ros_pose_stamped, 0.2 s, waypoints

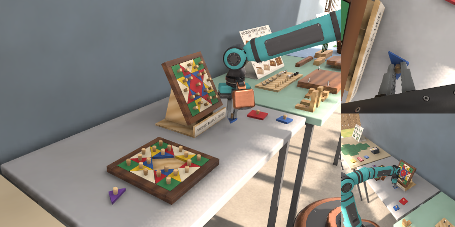R 586 29 61, 0 0 -100, -87 -50 0, 12. Base. Camera 268 1105 526, 44 -81 -39, -88 -48 1
pose: {position: {x: 0.5856, y: 0.0293, z: 0.0608}, orientation: {x: 0.866, y: -0.501, z: -0.001, w: 0.001}}
gripper: {position: 0.0116}
base: {forward: 0.0000, left: 0.0000, turn_left: 0.000}

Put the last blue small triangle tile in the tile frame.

pose: {position: {x: 0.5922, y: 0.0800, z: 0.0816}, orientation: {x: 0.869, y: -0.495, z: -0.002, w: 0.001}}
gripper: {position: 0.0005}
base: {forward: -0.0001, left: -0.0002, turn_left: 0.000}
